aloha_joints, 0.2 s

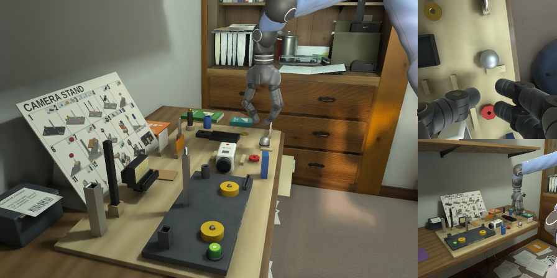R joints 38 143 -47 128 -68 36 -20, 230 -707 132, -1 5 -100, -46 89 4, 17, tips 0 -20 177, 15 19 178, -15 19 178. Torso joints 413. Base. Camera 913 -4 461, -51 -77 -39, -83 56 0
[0.669, 2.500, -0.814, 2.233, -1.181, 0.621, -0.353, 0.11, 0.000, -0.020, 0.177, 0.015, 0.019, 0.178, -0.015, 0.019, 0.178, 0.413, 0.000, 0.000, 0.000]

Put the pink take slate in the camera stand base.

[0.721, 2.528, -0.902, 2.207, -1.221, 0.592, -0.563, 0.11, 0.000, -0.020, 0.177, 0.015, 0.020, 0.178, -0.015, 0.020, 0.177, 0.413, 0.000, 0.000, 0.000]
